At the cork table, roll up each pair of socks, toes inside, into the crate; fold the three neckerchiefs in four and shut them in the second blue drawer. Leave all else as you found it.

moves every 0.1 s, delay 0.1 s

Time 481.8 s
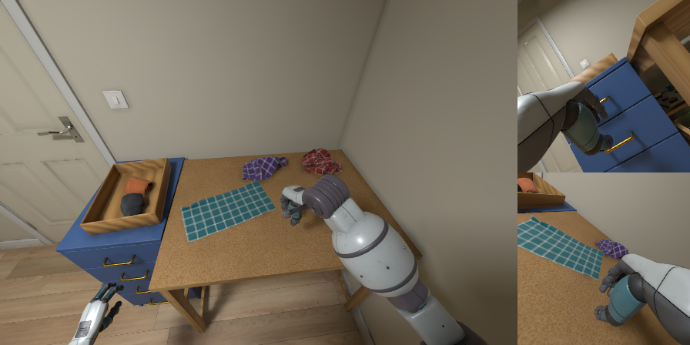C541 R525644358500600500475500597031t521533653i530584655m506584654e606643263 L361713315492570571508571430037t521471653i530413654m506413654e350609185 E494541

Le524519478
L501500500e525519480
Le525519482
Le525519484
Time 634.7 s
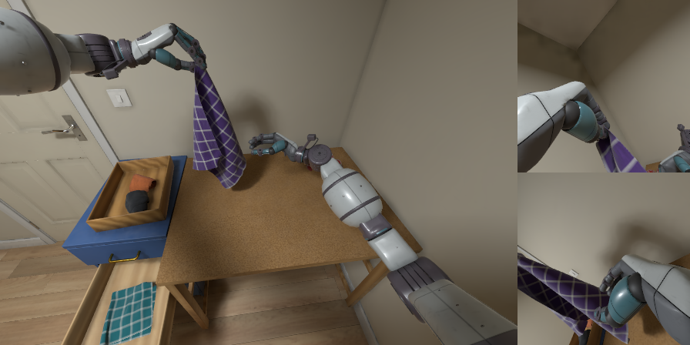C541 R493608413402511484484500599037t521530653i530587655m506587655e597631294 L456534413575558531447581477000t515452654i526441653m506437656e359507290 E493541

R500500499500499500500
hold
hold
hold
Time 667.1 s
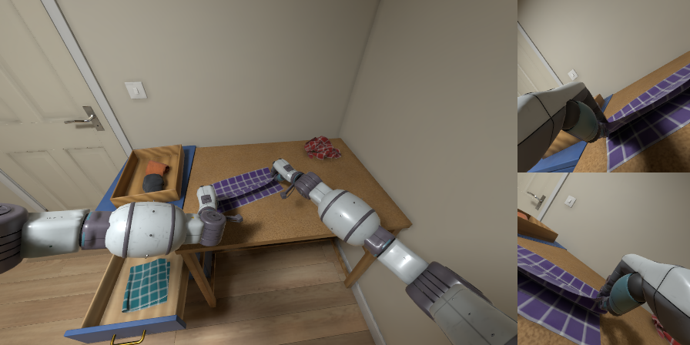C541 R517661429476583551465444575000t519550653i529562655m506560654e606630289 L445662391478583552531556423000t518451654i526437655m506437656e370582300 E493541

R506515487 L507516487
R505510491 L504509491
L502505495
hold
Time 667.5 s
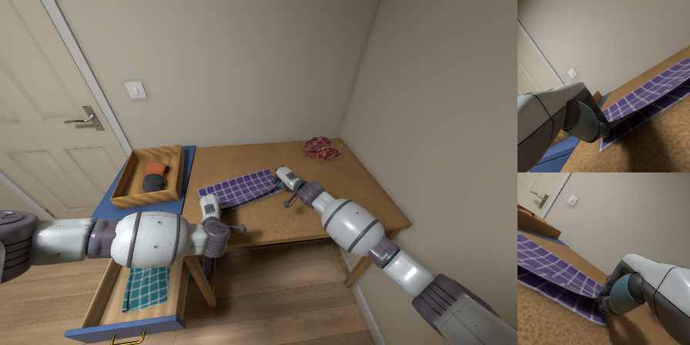C541 R519667424476583551465444575000t519550653i529562655m506560654e608632283 L448667385478583552531556424000t518451654i526437655m506437656e371586299 E493541

hold
R500501500
hold
hold
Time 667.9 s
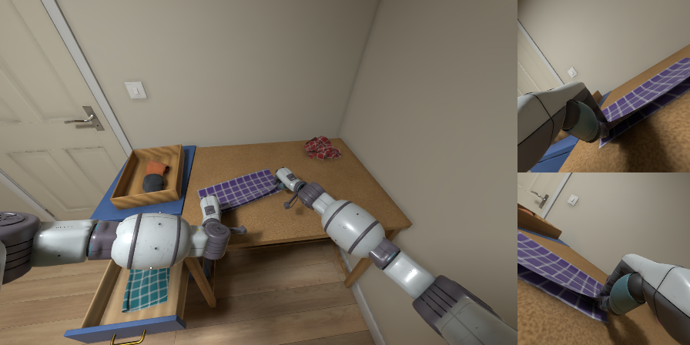C541 R520668424476583550465444575000t519550653i529562655m506560654e608633283 L448668385478583552531556423000t518451654i526437655m506437656e372587299 E493541

L500500500
R499500500
hold
hold
hold
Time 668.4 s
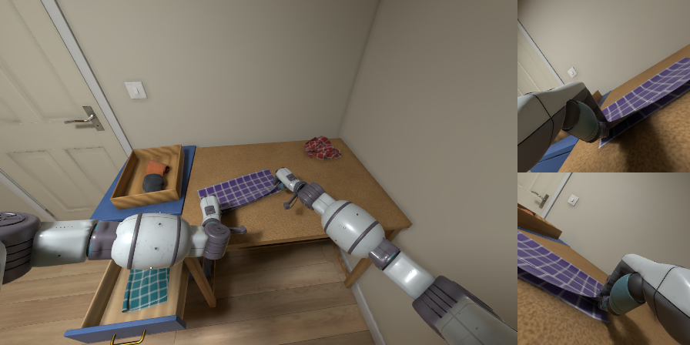C541 R519668423476583550465444575000t519550653i529562655m506560654e608633283 L448668385478583552531556423000t518451654i526437655m506437656e372587299 E493541

hold
Rt505524490i499483493m501494496 L500499500t506473490i503517493m501509495
R501499500t504516495i500490496m501498498 Lt505482494i503511495m501505496
R501499500501499500500t503502499i501502500m500506500 L501498500501499499500t504496498i502496500m500498498
R501498500t503495500i503507500m500512501 Lt502504499i500488502m500492499
Rt503492500i502513501m500514500 L501499499t503509499i500484501m500488499
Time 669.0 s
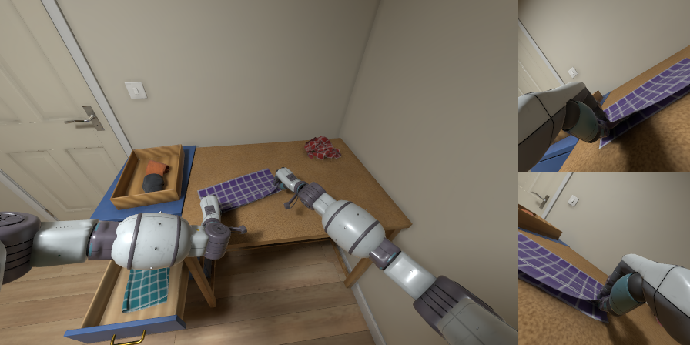C541 R520668423476583551464444574000t518547654i529562655m506564654e608632283 L448668385478583552532556424000t519450653i529435655m506435655e372587299 E493541

Rt504492499i502516499m500512500 Lt502511500i501489499m500488500
Rt502495500i501510499m500505500 Lt501506500i500497498m500494500
Rt500499500i500502499 Li500502499m500499500
Ri499498500m500498500 Lt500499500m500502500
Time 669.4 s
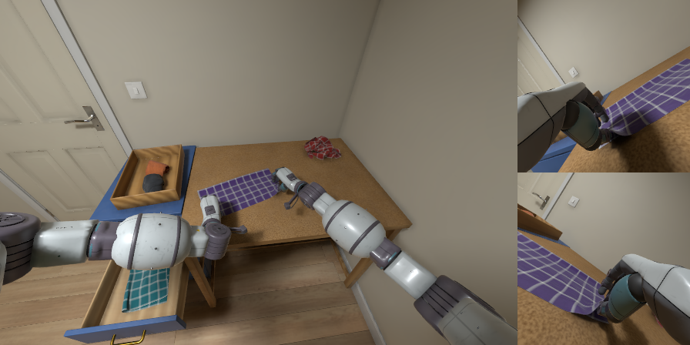C541 R520667423475582551464443574016t522540653i530577654m506576654e608632283 L448667385478583552532557424016t522460653i530423654m506424654e372587299 E493541

Rm500499500
R500500499t500499500i500501500m500501500 Lt499501500i500499500m500499500
R502499496i500501500 L502499497
R504499493t500497500i500502500m500503500 L503498493t500503500i500497500m500497500
R506497489i500502500 L506497488e500499501
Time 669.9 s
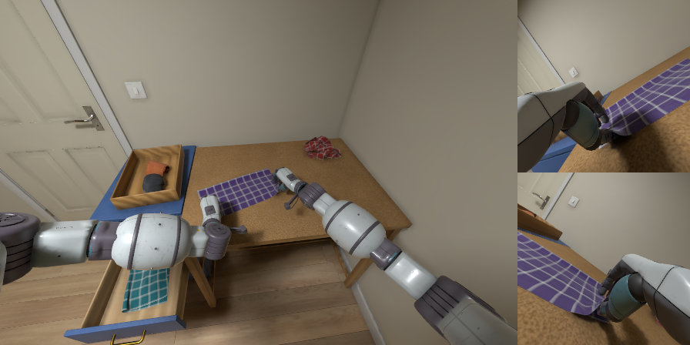C541 R520667423476582551464443574015t522540653i530576654m506576654e609632282 L449667384478583552532557424015t521460653i530425654m506424654e372587299 E493541

R507496484499501500500m500502500 L507496485
R508495481 L510495482499500500500
R509494481499500499500t500499500m500501500 L509494481498501500500t500501500i500499500m500499500
R508493484498500499500 L508492484498502500500
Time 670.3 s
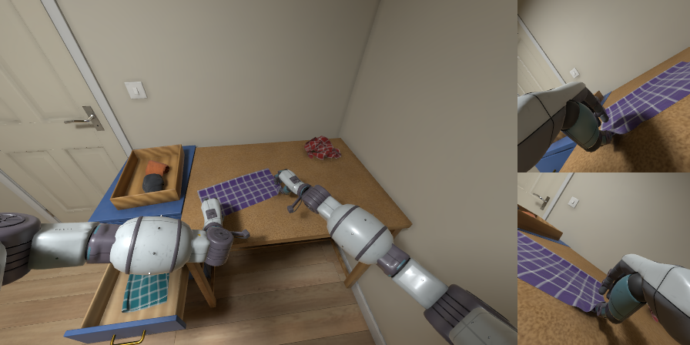C541 R523666417476583551465444575019t521538653i530578654m506578654e612633277 L451666378478583552532556424019t521462653i530422654m506422654e371588298 E493541

R506491488498500499500t500498500i500502500m500502500 L505491488498502500500t500502500i500498500m500498500e495493499
R503489492497500499500 L503489492497504499500e492488499
R503486495497500498500t500498500i500503500m500502500 L502487495496506499500t500502500i500498500m500498500e488484496
R502483496496500498500 L501485495496507499500e485482494
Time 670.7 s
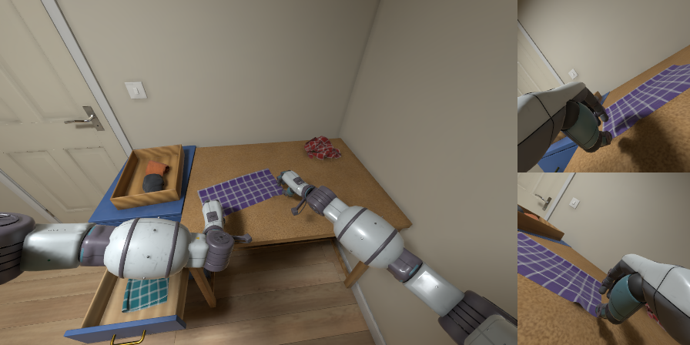C541 R525662411477584548464446576022t521537653i530579654m506580654e617631274 L454662373481584550530554421022t521463653i530421654m506421654e369585298 E493541

R501481496496499498500t500498500i500502500m500502500 L502481496496508499500t500502500i500498500m500498500e485481494
R502479497496500498500 L500479496496508499500e483480493
R501477498496500499500t500498500i500502500m500502500 L501476498496507498500t500503500i500497500m500497500e484478493
R501474499496500499500t500498500 L500474499496507498500e484477492
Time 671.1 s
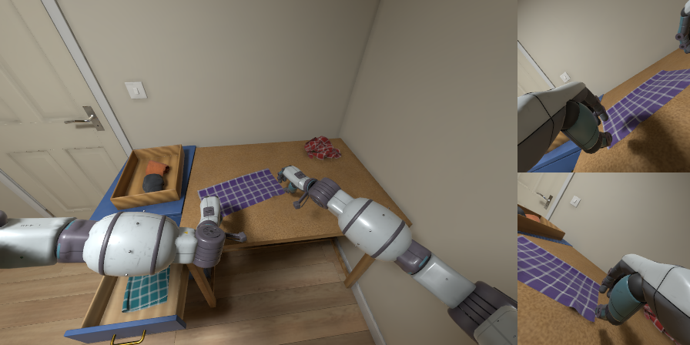C541 R526655410480587544462451579026t521535653i530582654m506582654e622625278 L455655371487587547521549416026t521465653i530419654m506419654e363578295 E493541

R501473499497500498500m500502500 L500474500496507499500e485477492
R500480499497500498500 L499480499497506499500e488482493
R499485500 L500485499498504499500
R500493501e504492505 L500492500
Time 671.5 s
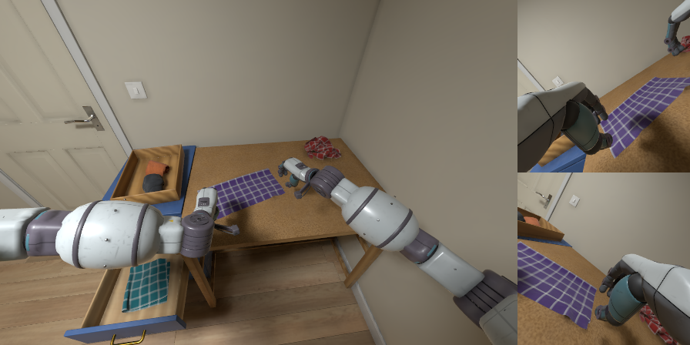C541 R526645409482590540461456581030t521533653i530583654m506584654e624620282 L455645370492590544514545412031t521467653i530417654m506416654e358569293 E493541

Re503495503
hold
L500501500
R498499503499500500500 L499499504499500500500
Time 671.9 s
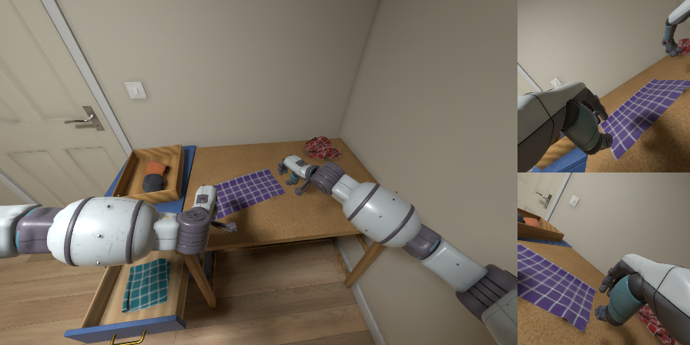C541 R526644409482590539461457581030t521533653i530583654m506584654e625618283 L455643370493590543513543411031t521468653i530417654m506416654e357568292 E493541

R491499511497499499500 L495500516497499499500
R482500521494498497500 L492501529494499499500e502489506
R475502531491498495500 L488503542490499498500e505483510
R472504535489498494500 L487504548488499498500e507482512
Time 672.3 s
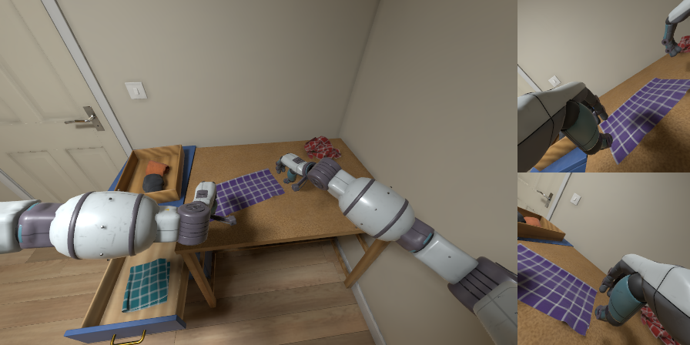C541 R523643413483592536459460582030t521533653i530583654m506584654e622617290 L453643376494592539514540409031t521468653i530417654m506416654e357566294 E493541

R472505534488498494500 L486505547487499497500e509485513
R474506531489498494500 L487506542487499497500e511487514
R477507527489498494500 L489507538488499497500e513489516
R480508525489498494500 L490509534488499498500
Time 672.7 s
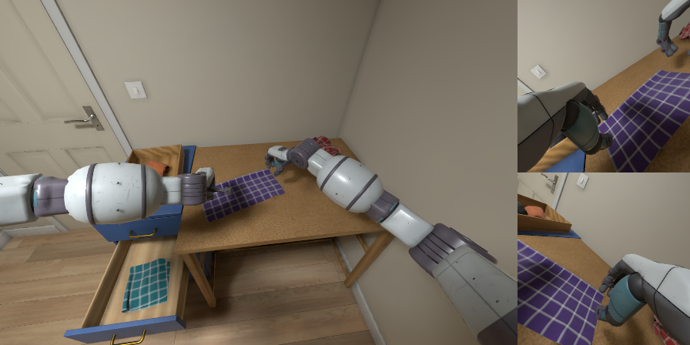C541 R513646426490598520454478586030t521533653i530583654m506584654e607612308 L449646393496597522516522404031t521468653i530417654m506416654e361560299 E493541

R483511522489498494500 L492511530488499498500
R485512519489498494500 L492512526488498497500
R487512515489498494500 L494513521488498497500
R490514511490498494500 L495514516488499498500
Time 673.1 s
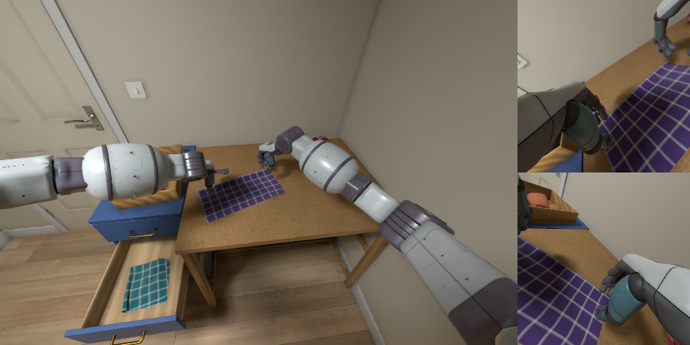C541 R505650434498600504450496587030t521533653i530583654m506584654e591606321 L446650405499600504518504402031t521468653i530416654m506416654e367557305 E493541

R494515507491498495500 L498515510490499498500e516500512
R498519504493499496500 L499519505492499499500e513504509
R500524502 L500525501e510511506
R499531499499499499500 L500530499e507516503
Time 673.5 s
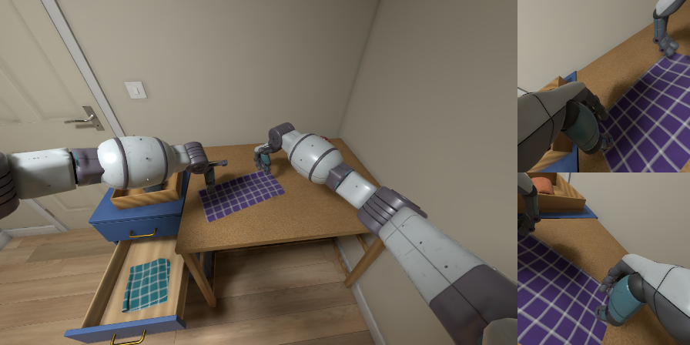C541 R503657438505599490448511585030t521533653i530583654m506584654e579602328 L445657410502599489520489403031t521468653i530416654m506416654e374558310 E493541

R500527499 L499527500e504514501
R500516501 L499516501e503509500
R500508500 L500509499e502505500
R500503500 L501503499
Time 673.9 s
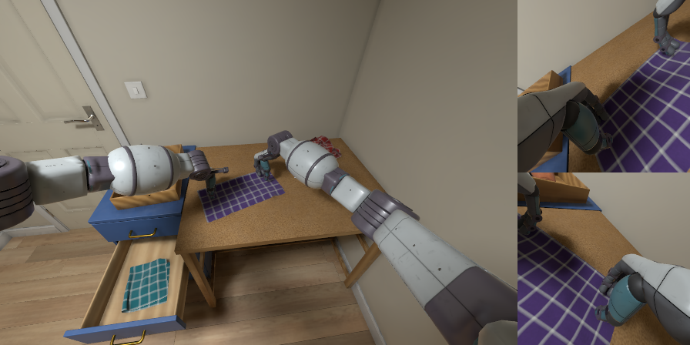C541 R503667437506599489448512584030t521533653i530583654m506584654e577605326 L444667410502599488520488403031t521468653i530416654m506416654e376563311 E493541

hold
hold
hold
R500500500
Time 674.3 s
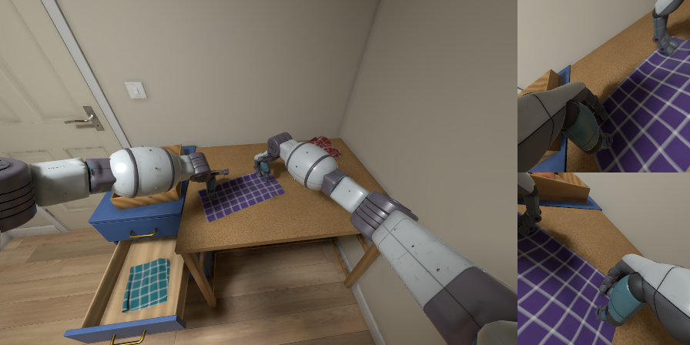C541 R503668438506599489448512584030t521533653i530583654m506584654e576605327 L445668410502599488520488403031t521468653i530416654m506416654e377564311 E493541

L500501500
R500501500 L500502500
R500502500
L500502500
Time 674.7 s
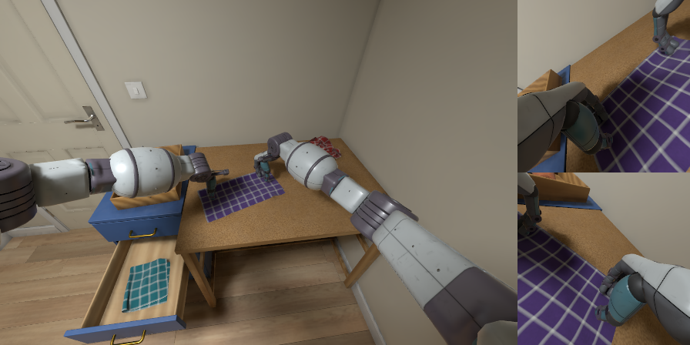C541 R503668438506599490448512584030t521533653i530583654m506584654e576605327 L445668410502599488520488403031t521468653i530416654m506416654e377564311 E493541

R500501500
R500501500 L500502499
R500501499
R500501499 L500501500
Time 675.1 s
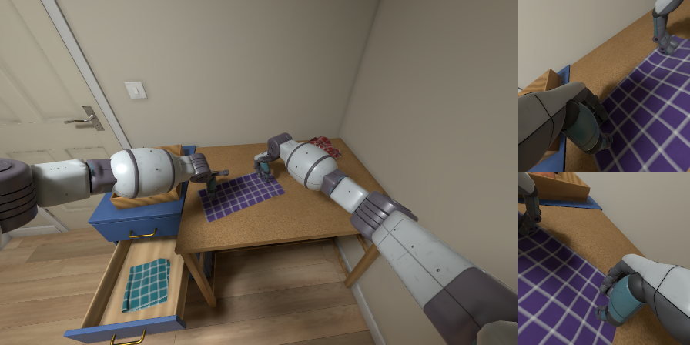C541 R503669437506599490448512584030t521533653i530583654m506584654e576605326 L445669410502599488520488403031t521468653i530416654m506416654e377564311 E493541

hold
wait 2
R499501501 L499501501
R499501503 L498501502
R498501504 L498502503
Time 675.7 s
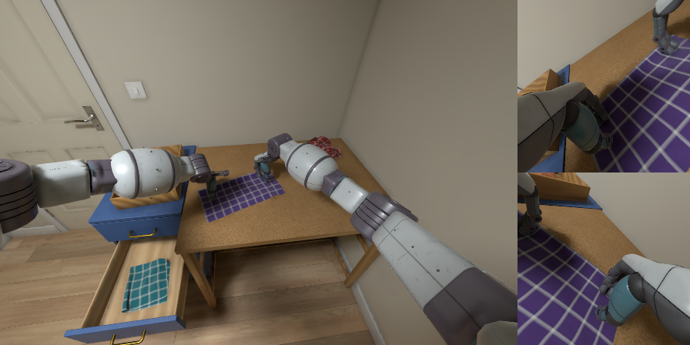C541 R503669437506599490448512584030t521533653i530583654m506584654e576605326 L444669410502599488520488403031t521468653i530416654m506416654e377565311 E493541

R498501505 L498502504
R498501504 L499502504
R499501504 L498502504
R498501504 L498502504i500498501
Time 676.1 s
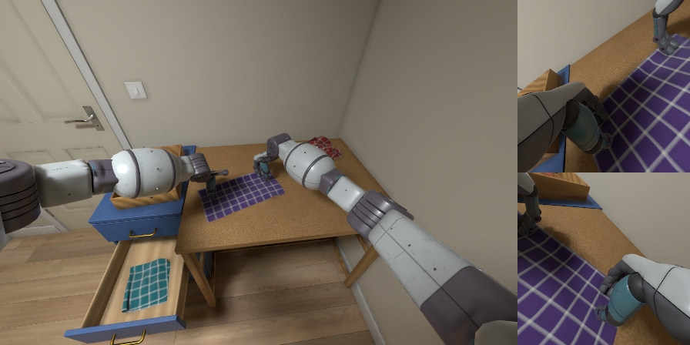C541 R502669439506599489448512584030t521533653i530583654m506584654e574605327 L444670411502599488520488403030t521468653i530418654m506416654e377565312 E493541

R498502504 L498502504
R497502504 L498502504i500497501
R498501505 L497502504i500495501
R498501505 L497502504
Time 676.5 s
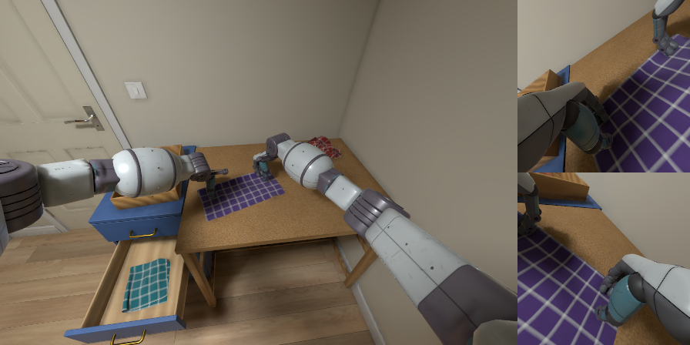C541 R501670441506599490448512584030t521533653i530583654m506584654e572604328 L443670413502599488520488403029t521468653i530419654m506417654e378565312 E493541

R499502504 L497502504i501494501
R498502504 L497503504i501494501
R498502504 L497503504
R498502503 L497502503i500493501
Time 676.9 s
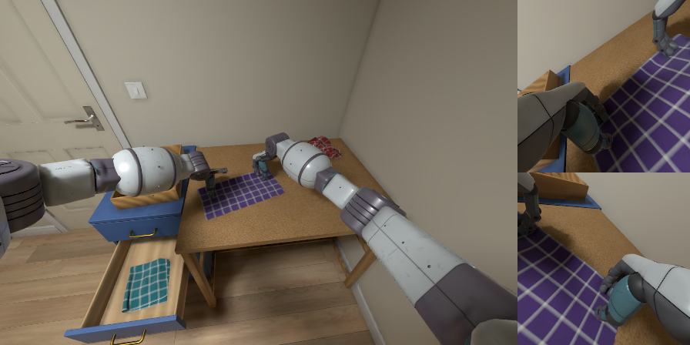C541 R501670442506599490448512584030t521533653i530583654m506583654e569603329 L442670414502599488520488403030t521468653i530418654m506416654e379566312 E493541

hold
hold
R500501501i500501501 Li500495501
Li500495502
R499501502
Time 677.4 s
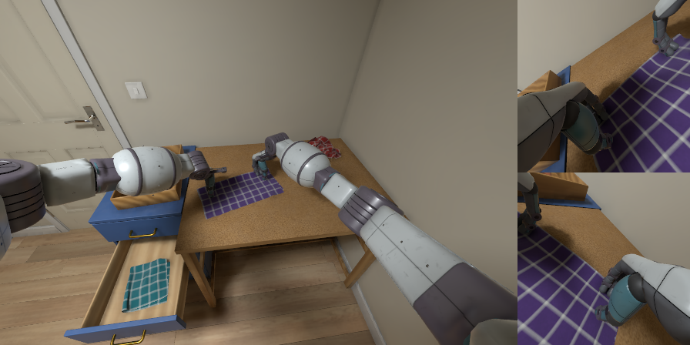C541 R500671443506599490448512585030t521533653i530583655m506583654e568603330 L442670415502599489520488403031t521468653i530416654m506416654e379566313 E493541

R498501504i500501500m500502501
R498502505 L499503502
R499502506 L498503502
R500502505 L498502502
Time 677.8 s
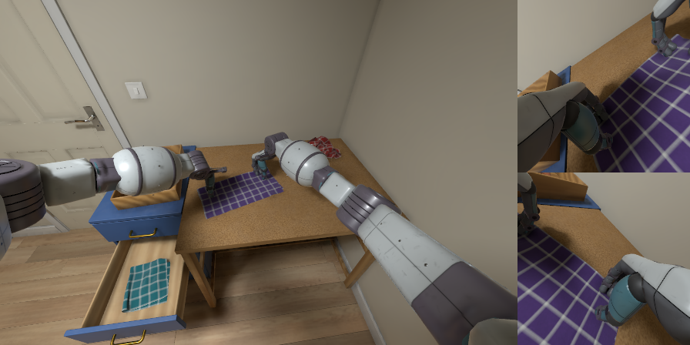C541 R500671444506599490448512585030t521533653i530583655m506583654e567603330 L442670416502599489520489403031t521468653i530416655m506416654e379566313 E493541

R499502505
R499502505i500502500
R499502506
R499502505 L499502501i500496500
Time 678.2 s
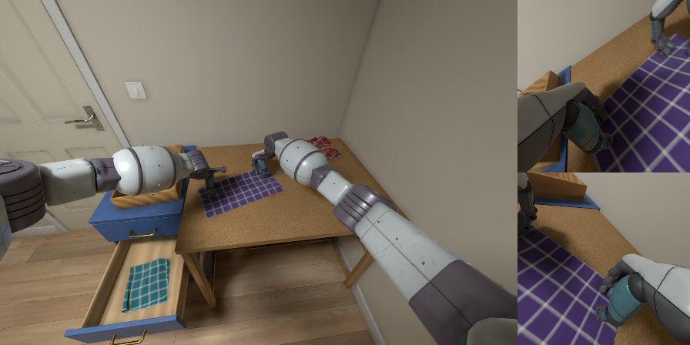C541 R499671446506599490448512584030t521533653i530583654m506583654e565602331 L442669416502599489520488403031t521468653i530416655m506416654e379566313 E493541

R499502505i500502501m500502501
L499502501
Ri500503501m500503501 L499502501
R500502501
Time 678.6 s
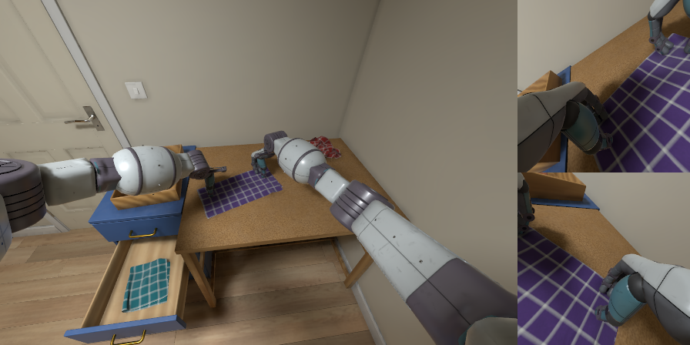C541 R499670447506599490448512584030t521533653i530583655m506583655e563601332 L442669416502599489520488403032t521468653i530414655m506416654e379566313 E493541

Li500498500
Rm500502500 Lt500502500i500497500m500498500
R501495501t501498500i500505501m500504500 L500495501
R501486501t501499500i500504501m500502500 L500485501
R501475501500502500500t500496500i500505500m500503500 L500475501500501500500t500502500i500498500m500498500
R500469500500503500500t500499500i500499499m500499500 L500470500500503499500i500501500
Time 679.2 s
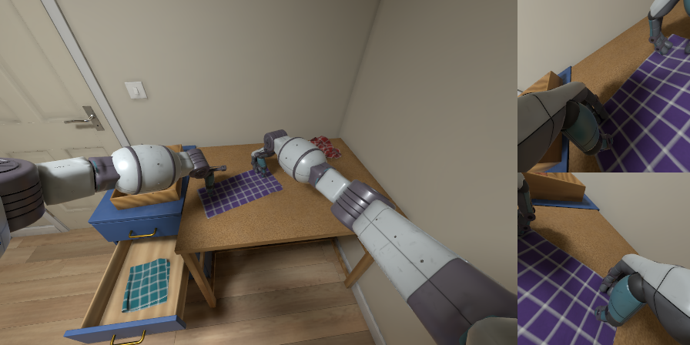C541 R499668447506599490448512584035t521532653i530587655m506587655e564600332 L442667416502599488520488403036t521469653i530412655m506415654e378565312 E493541

R501470497501506500500t500496500i500501499m500502500 L500471499501507499500t501502500i500501500m500498500e490482496
R502473496502511500500t500499500i500498500m500499500 L500474500501511500500
R505477494502514500500t500496500i500503500m500503500 L500476503502514500500
R505477492502514500500t500499500i499500500m500500499 L501476505502515499500t500501500i500499500m500499500
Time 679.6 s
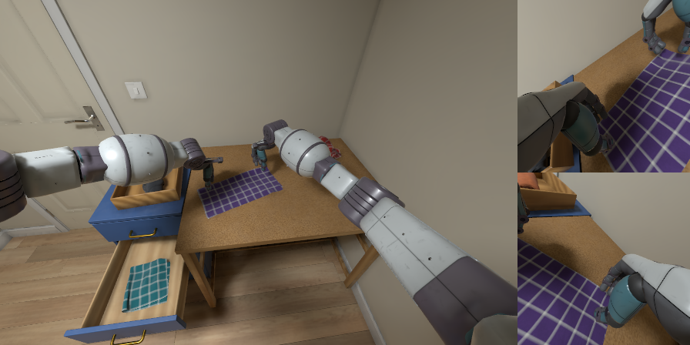C541 R500656447505599491456510589038t521529653i530587655m506588655e569598332 L442656416501599490511490401038t521471653i530413655m506413654e375558311 E493541

R507476489502514500500t500496500i500504500m500504500 L501477506502515499500
R508477486502514500500t500499500i500500499m500501500 L501478506502515499500t500501500
R511479483501514500500t500496500i500503500m500504500e522502493 L501480507502515499500t500501500m500499500
R512481480501514500500t500499500i500501500m500501500e522502493 L502480509502515499500
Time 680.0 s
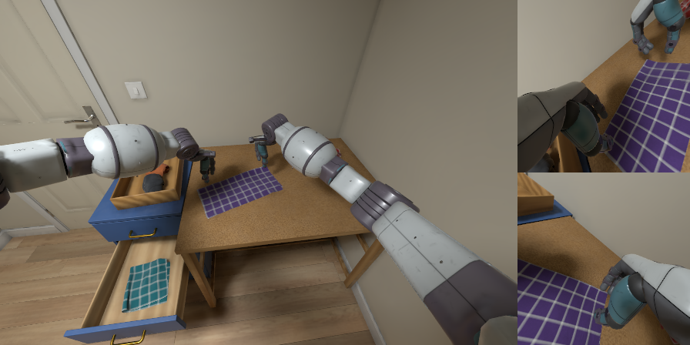C541 R502646443503600493475507596043t521526653i530590655m506590654e577600329 L442646418500600493489493401040t522472653i530412655m506412654e371554309 E493541

R514482479502514500500t500496500i500504500m500503500e523503491 L502481511502515499500t500501500i500499500m500499500
R515484476502514500500t500499500i500501500m500500501 L502483512502515499500
R517485473501514500500t500496500i500504500m500503500 L502487513502515499500t500502500i500499500m500499500
R518487471501514500500t501500500i500501500m500501500 L503489513502515499500
